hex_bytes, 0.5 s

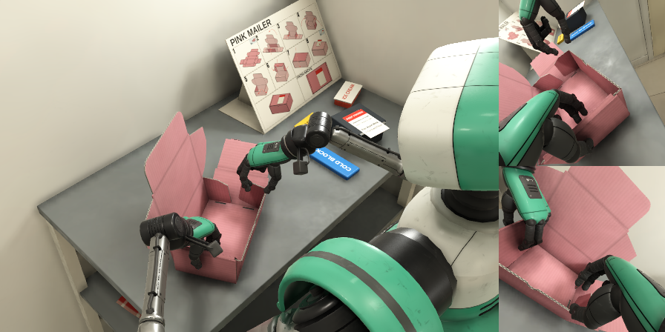R 22 855 873, -11 99 3, -97 -11 23, 29, tips 15 24 124, 23 68 126, 6 69 125, -10 40 66, -22 39 59. L -99 926 722, 2 100 0, -43 1 -90, 35, tips 13 -24 124, 25 -77 125, 6 -71 125, -10 -40 65, -22 -39 59. Base. Camera 983, 0 67 74, 100 0 0

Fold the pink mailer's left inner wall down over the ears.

800800800800800800B248008008008008008008008008008008008008008008008097FD7AF8598085D2E3D7F87C27F27F38347FF7F78487E88017F67D38057F87DE800800800
